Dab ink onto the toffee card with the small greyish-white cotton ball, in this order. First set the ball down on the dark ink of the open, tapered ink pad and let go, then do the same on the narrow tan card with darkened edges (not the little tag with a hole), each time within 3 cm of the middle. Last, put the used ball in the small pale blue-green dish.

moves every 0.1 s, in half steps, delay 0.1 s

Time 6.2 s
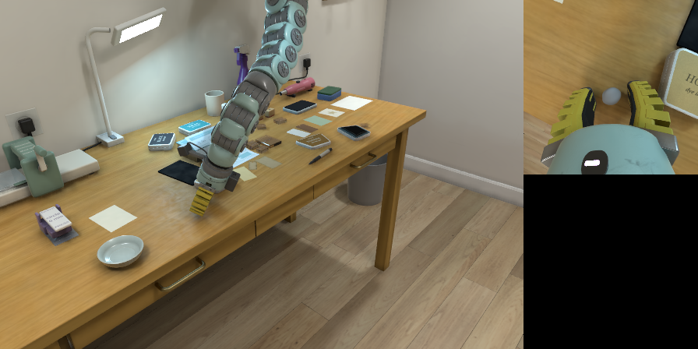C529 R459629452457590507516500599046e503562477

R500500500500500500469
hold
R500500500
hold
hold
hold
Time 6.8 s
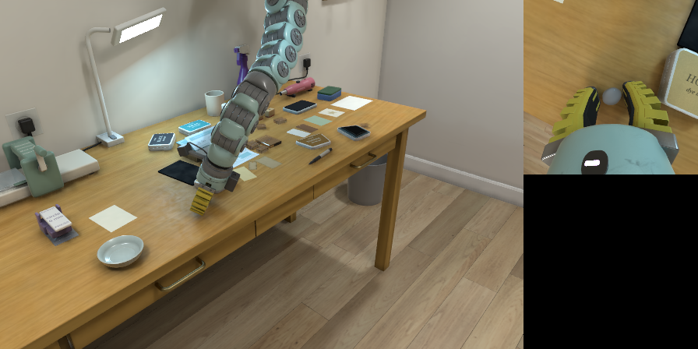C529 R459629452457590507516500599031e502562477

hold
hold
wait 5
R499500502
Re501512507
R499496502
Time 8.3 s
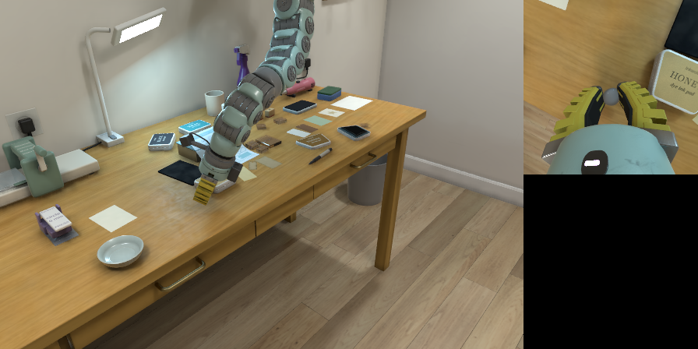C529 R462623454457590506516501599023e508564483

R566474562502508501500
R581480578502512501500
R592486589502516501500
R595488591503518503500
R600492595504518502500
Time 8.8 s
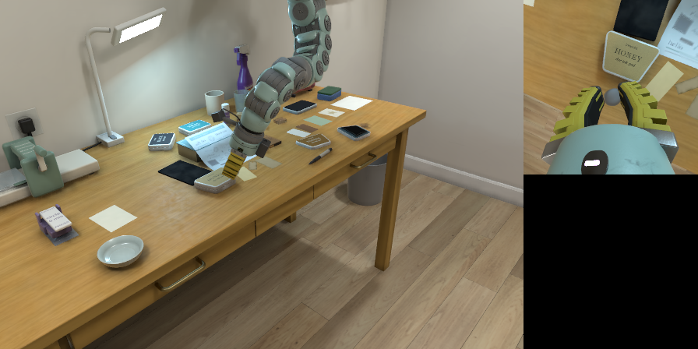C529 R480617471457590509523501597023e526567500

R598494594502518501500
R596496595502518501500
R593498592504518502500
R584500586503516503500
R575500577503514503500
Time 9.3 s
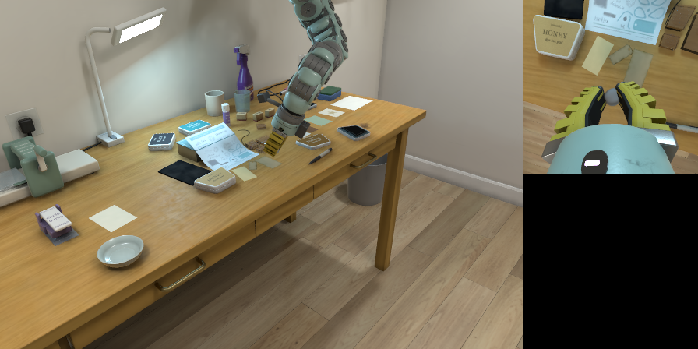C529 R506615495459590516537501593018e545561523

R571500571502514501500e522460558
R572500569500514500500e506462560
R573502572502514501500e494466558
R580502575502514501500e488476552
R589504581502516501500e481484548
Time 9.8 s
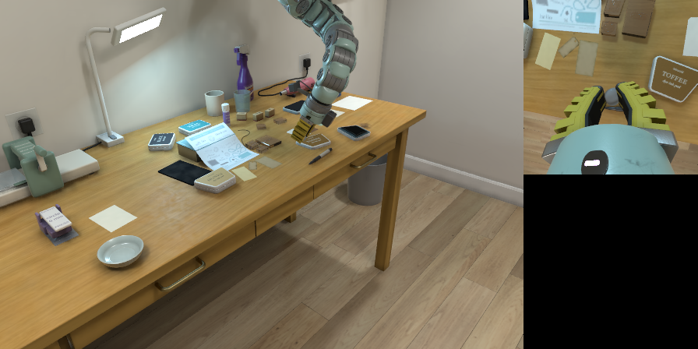C529 R526615514460589522548500588017e549551540

R595506591502516501500e484496541
R600506595502518501500e494498532
R604508592500518500500e505508522
R603514594502514501500e514518513
R596520589502510501500e526522505
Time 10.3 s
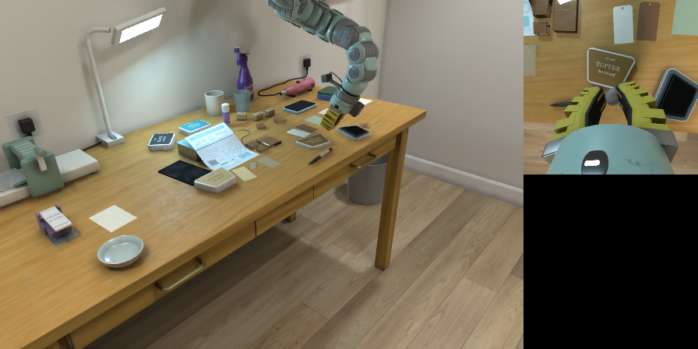C529 R551616537462589527559500581017e547550550

R583526579e536522498
R562530558e535520491
R537532534501504498500e526516490
R518526514
hold
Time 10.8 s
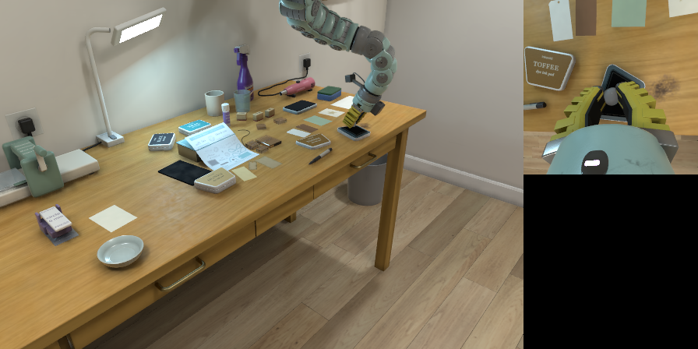C529 R569623555463588529563501578017e555555549

hold
R500500500
hold
R500502500500500500526
hold
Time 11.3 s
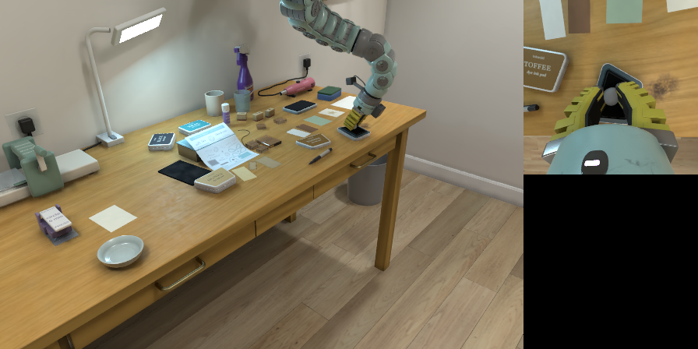C529 R570625555464588530563500577017e555556549

hold
hold
hold
hold
hold
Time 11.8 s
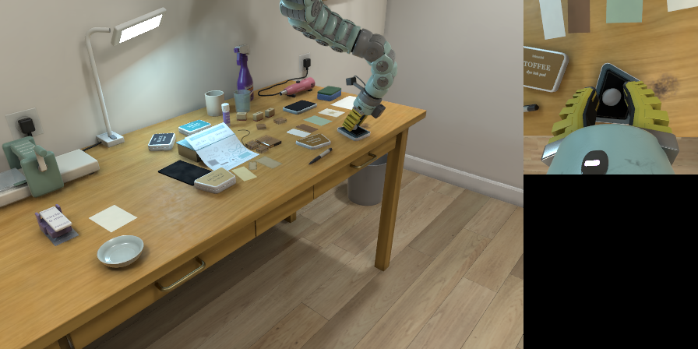C529 R570625555463588530563500577042e556556549

hold
hold
hold
hold
hold
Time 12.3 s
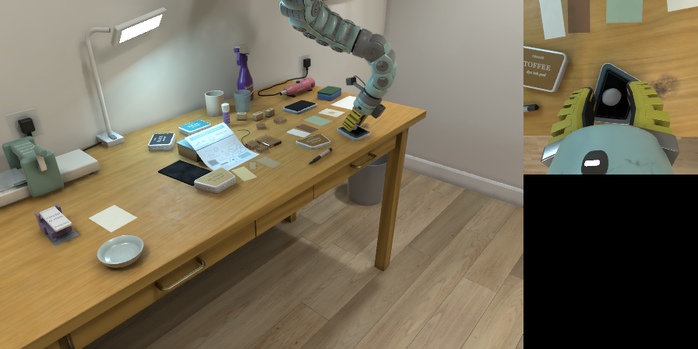C529 R570625555463588530563500577045e556556549

hold
hold
R497500501500500500470
R497500503
R497500503
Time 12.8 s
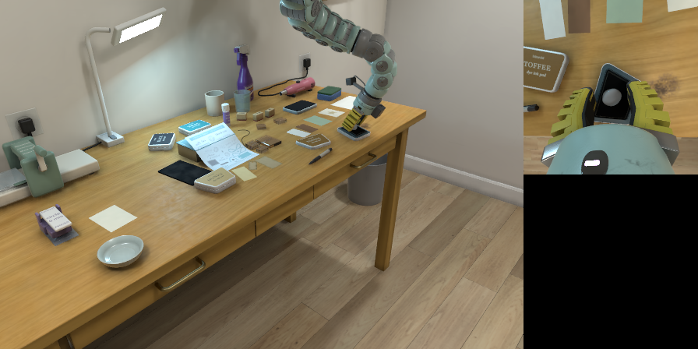C529 R569625555463588530563500577045e555556549

hold
hold
hold
hold
hold
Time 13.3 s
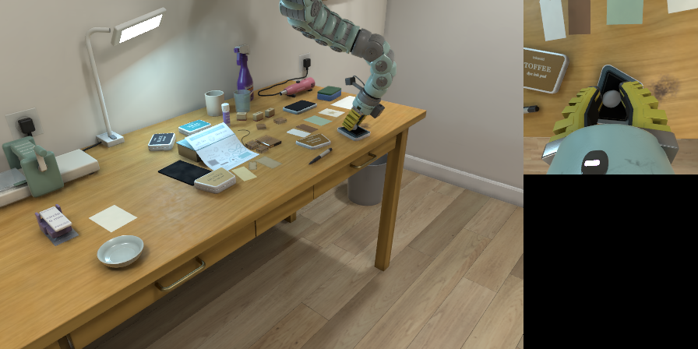C529 R569625556463588530563500577023e555556549

hold
hold
R495486496
R485472489
R460470476
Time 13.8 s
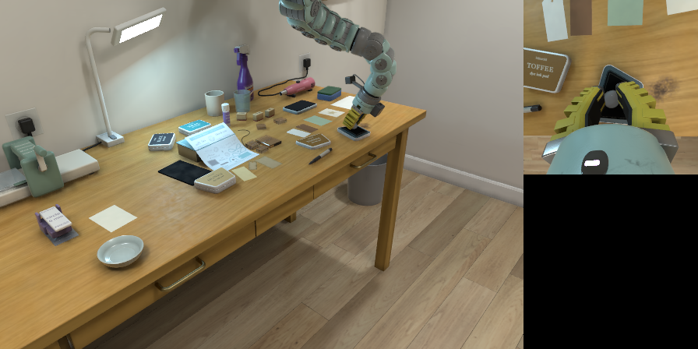C529 R569623555464588530564500577018e555556549

R434474462501498503500
R411478445502498505500
R398486435504496506500
R390492432504496506500
R391496430504496506500e455508482
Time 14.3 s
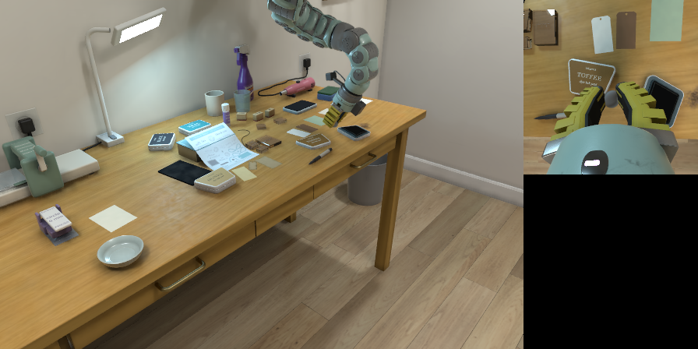C529 R549617542462587531563499578018e543553550

R392498432504498506500e481504485
R395500436504498506500e495510482
R404502444504496506500e486526476
R415504449e475536472
R425506451503498503500
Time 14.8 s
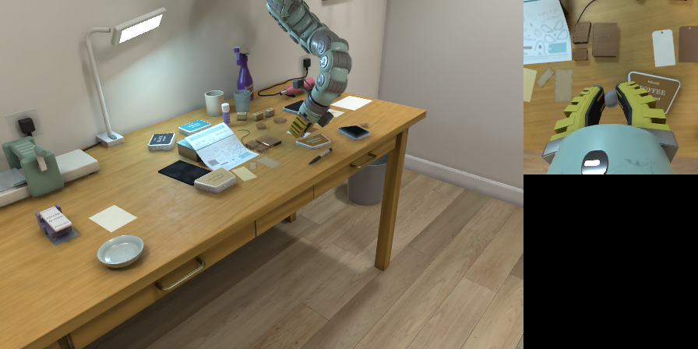C529 R522618525458584534561500579018e536557545

R430510456503498503500
R432516457502498505500
R435520460
R442530463501498503500e496526461
R452540470e502524461
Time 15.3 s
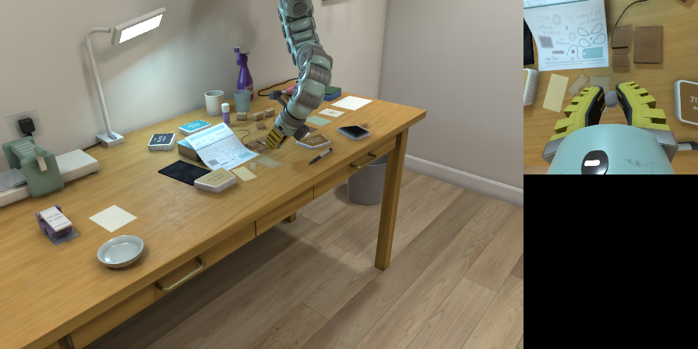C529 R504622514455582535561500579018e530566536

R471540483e500518471
R485530493
R496518498
hold
hold
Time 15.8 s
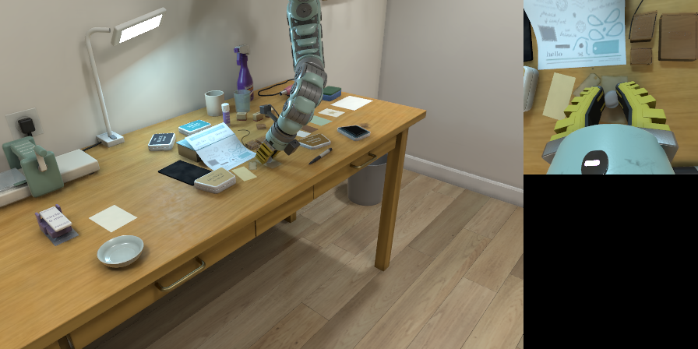C529 R499629510454582535560500580018e530570529

R499500502
R499500502500500500526
hold
hold
hold
hold
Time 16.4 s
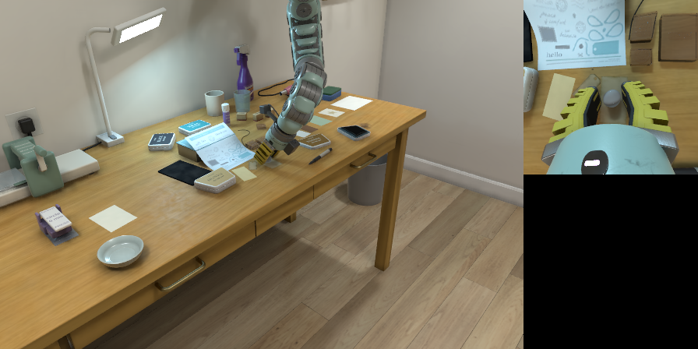C529 R499629510454582534560500580036e530570530

hold
hold
hold
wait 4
R497500501500500500470
R497500503
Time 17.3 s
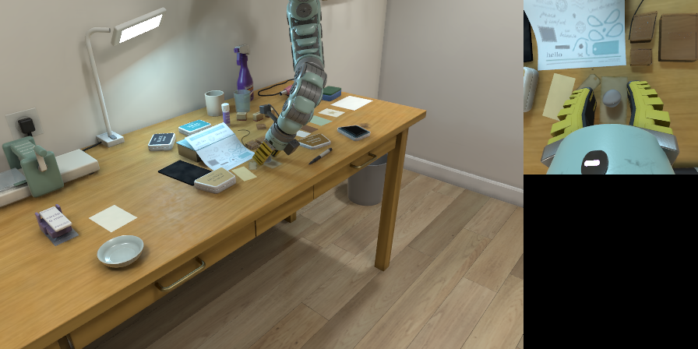C529 R499629510454582534560500580045e530570530

hold
hold
hold
hold
hold
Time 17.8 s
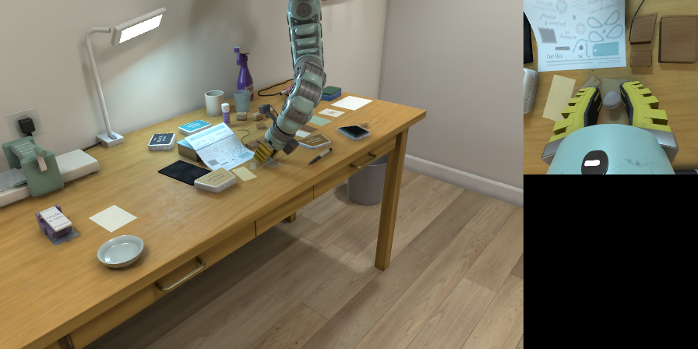C529 R498629511454582534560500580025e529570530

hold
hold
R497484497
R493466490500500500497
R480446471500498500500e502490481
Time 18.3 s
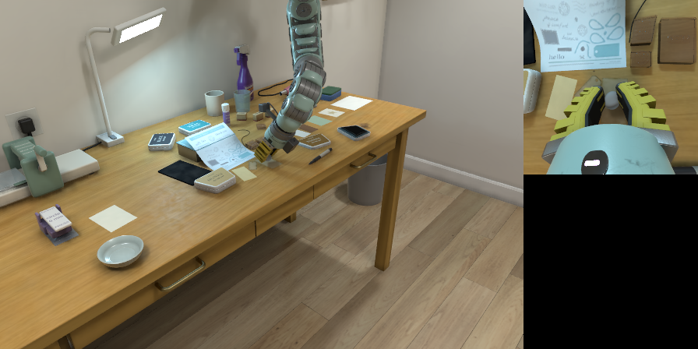C529 R498627510454582535561500580018e529569530

R465434451502494501500e500490461
R448430429501484503500e478492451
R437434415500470504500e458492451
R431440408499460506500e451492452
R429446403499456506500e449490451
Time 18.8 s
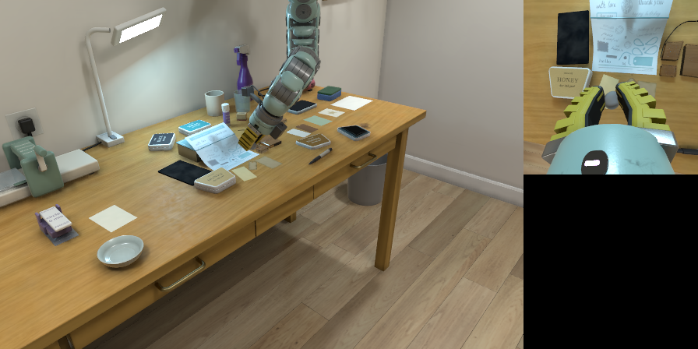C529 R486610494448581527547501588017e525567521

R429452403501454507500e449488451
R429454403499454506500e449486451
R428458402499454506500
R428460400499454506500
R429460398498452505500
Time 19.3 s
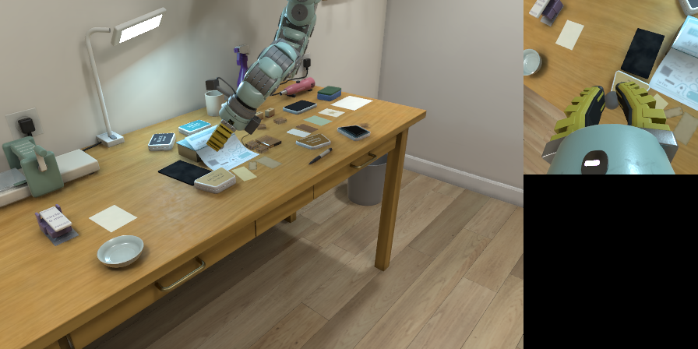C529 R467598468437578503508502600017e511564508

R428464400498454505500
R427466399499454506500
R427466398498454505500
R428466396498452505500
R430468401498454505500
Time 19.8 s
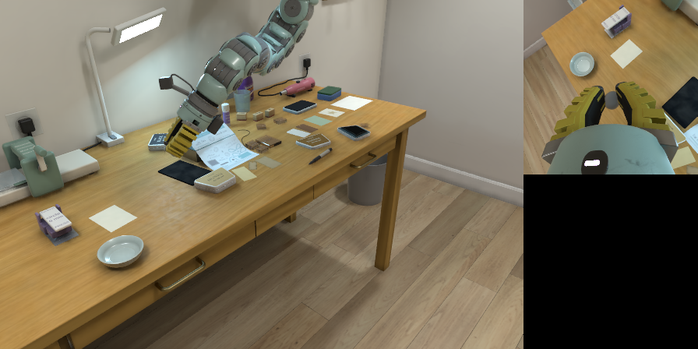C529 R448588441438575477467502594017e496557494

R438472409498458505500
R444476418498462505500
R453480429498468504500
R462484444497476503500
R470488454497480503500
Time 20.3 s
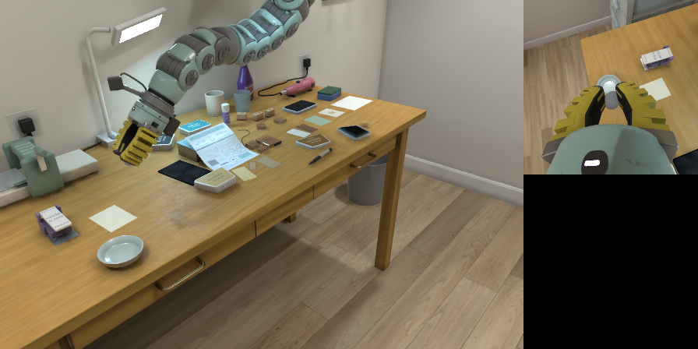C529 R432582420446572457438500578017e485546478

R476492461499484502500e482478461
R481498465e482486461
R490518483502496496500e486498478
R500528496502498495500e491504491
R502518496502498496500e491502496
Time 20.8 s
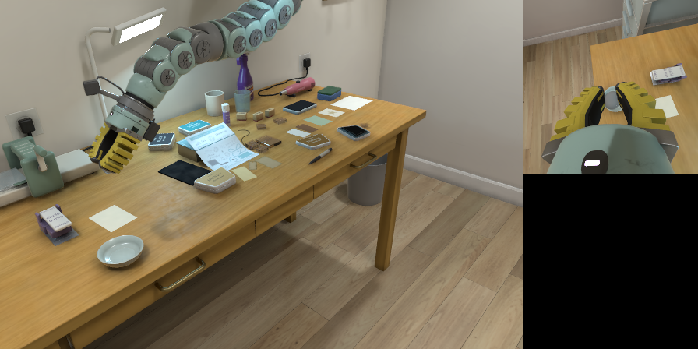C529 R426582412450572452431500572017e480541469

R498486484497496501500e490488498
R492464479496494505500e488476497
R492470483e490476498
R493488490499498502500e491486496
R497504497e493492497
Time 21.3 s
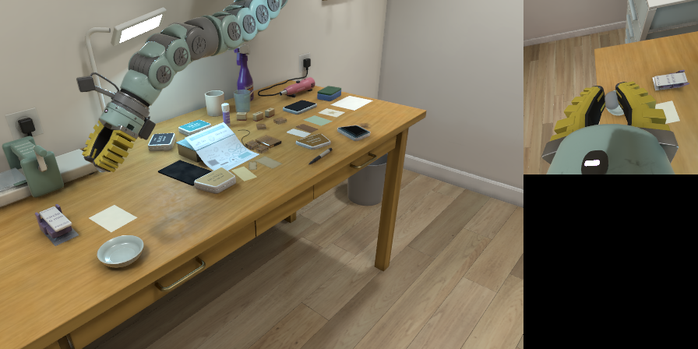C529 R425578409450571450429500570017e478538467

R496500494
hold
hold
hold
hold
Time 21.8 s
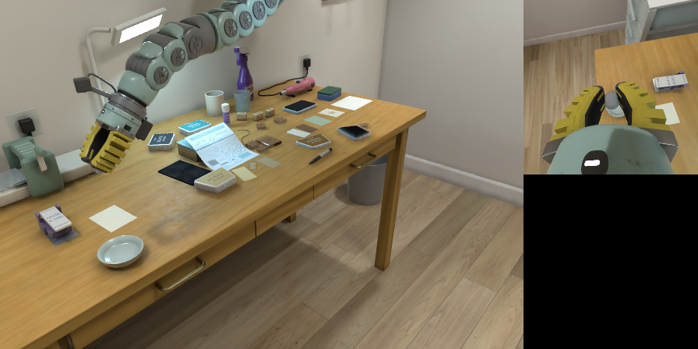C529 R424578408450571450429500570017e476536466

hold
R500504500
R500516500e500514500
R500528500e500530500
R502542501e500542500
R500550500e500546500
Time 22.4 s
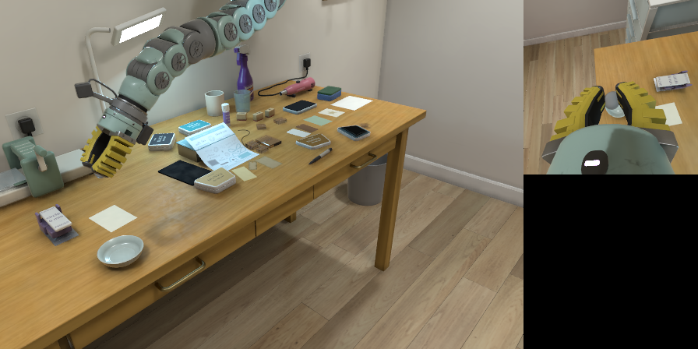C529 R424582408450571450429500570017e476539466

R500556500e498546499
R502552501e500544500
R500544500e500542500
R500540500e500544500
R500540500e500544500
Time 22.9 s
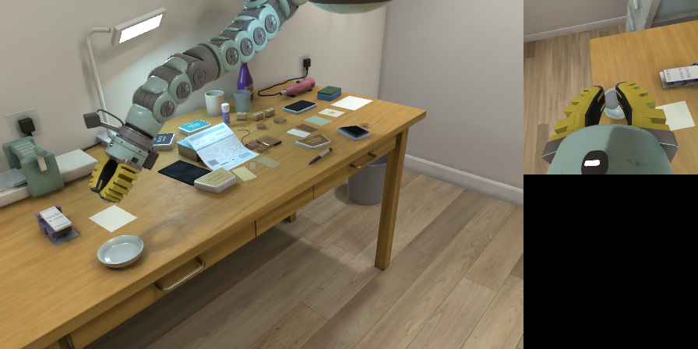C529 R424595408450571450429500570017e476550466

R499542502e500544500
R500542500e500542500
R500542500e500540500
R500540500e500540500
R500538500e500540500
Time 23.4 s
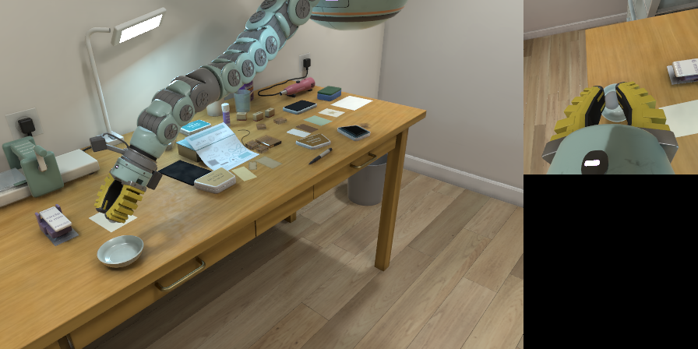C529 R424606408450571450429500570017e476562466

R500538500e500540500
R500536500e500540500
R500528500e502540501
R500514500e502526501
hold
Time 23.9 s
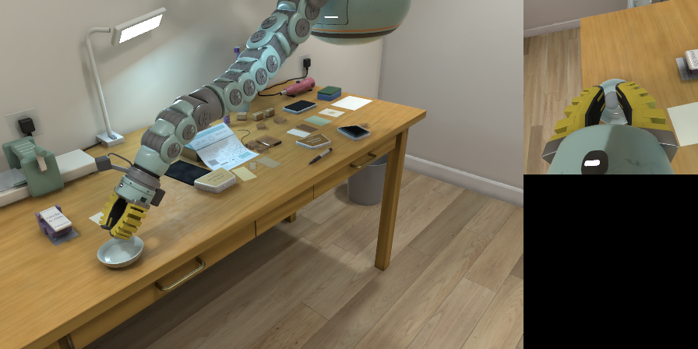C529 R424615408450571450429500570017e476572466

hold
hold
R500502500
hold
R500514500
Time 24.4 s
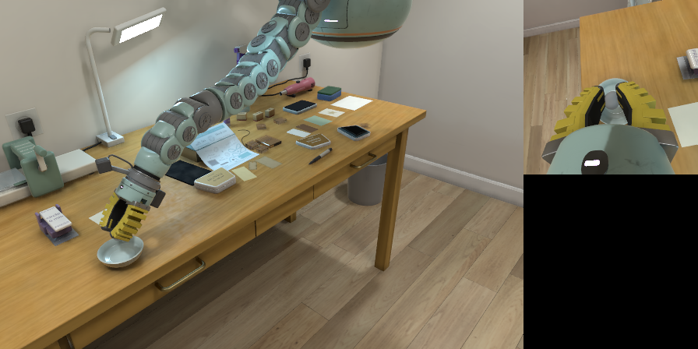C529 R424616408450571450429500570017e476573466

R502530501e491494500
R503538503
R501532503
R500520500
hold
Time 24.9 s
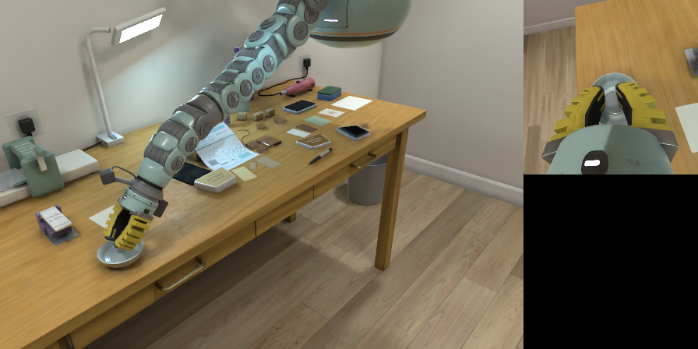C529 R424623408450571450429500570017e474572466

hold
hold
R499500502
hold
R500500500500500500514
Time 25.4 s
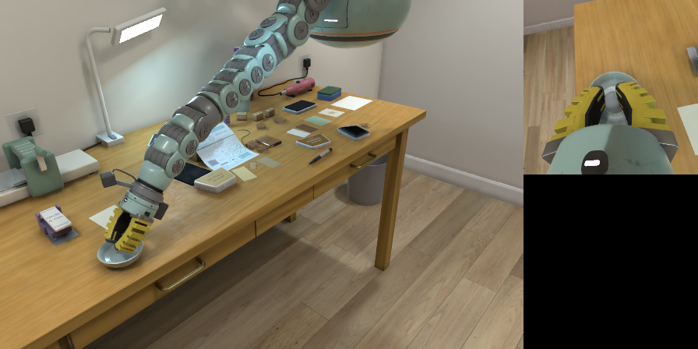C529 R424623408450571450429500570017e474572466

hold
hold
hold
hold
hold
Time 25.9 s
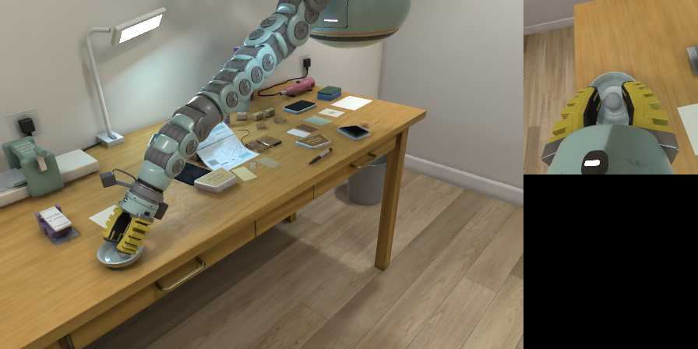C529 R425623408450571450429500570033e474572466

hold
hold
R502498501
R504488502e500498509
R505474504e500494515
R508456508e505488522
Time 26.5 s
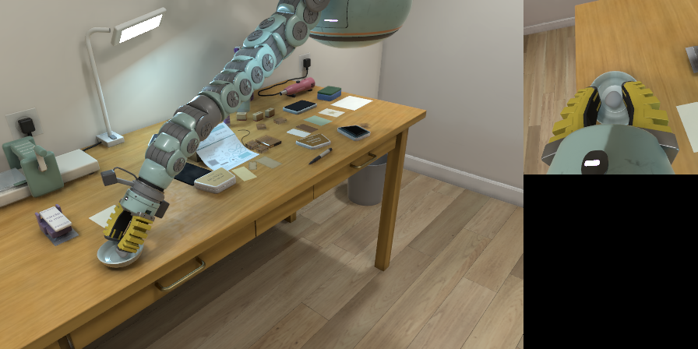C529 R425622409450571450429500570033e474572466

R510444511e513484525
R516438518
R519436522
R517448521
R512466516500500500500
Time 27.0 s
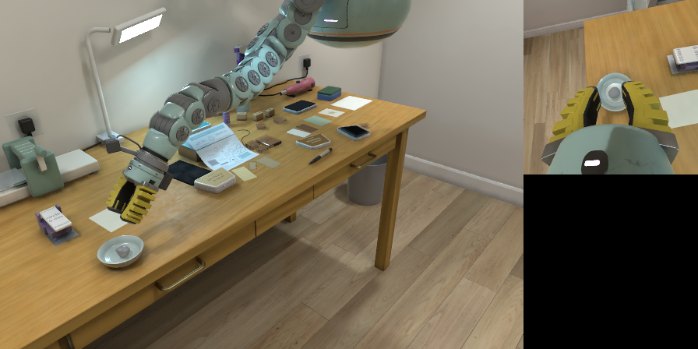C529 R429606413450570449429500570033e480570472

R509484509
hold
R501500498
hold
R502500501500500500533
